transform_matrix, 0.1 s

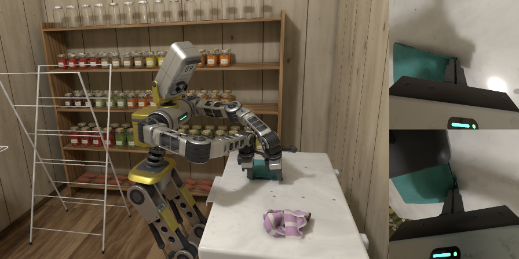R 440 -20 871, 6 32 -95, 13 -94 -31, 2. L 565 -3 871, 15 33 -93, 13 -94 -31, 2. Base. Camera 724 -1401 1535, -35 89 -30, 93 36 -4
right matrix: 0.990 0.131 0.059 0.440 0.106 -0.942 0.320 -0.020 0.097 -0.310 -0.946 0.871; gripper: 0.002
left matrix: 0.980 0.134 0.150 0.565 0.079 -0.941 0.329 -0.003 0.185 -0.310 -0.932 0.871; gripper: 0.002
base: 0.000 0.000 0.000

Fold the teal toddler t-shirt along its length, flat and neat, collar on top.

right matrix: 0.990 0.132 0.058 0.440 0.107 -0.942 0.317 -0.018 0.097 -0.308 -0.947 0.872; gripper: 0.005
left matrix: 0.979 0.134 0.151 0.565 0.079 -0.942 0.327 0.000 0.186 -0.309 -0.933 0.872; gripper: 0.005
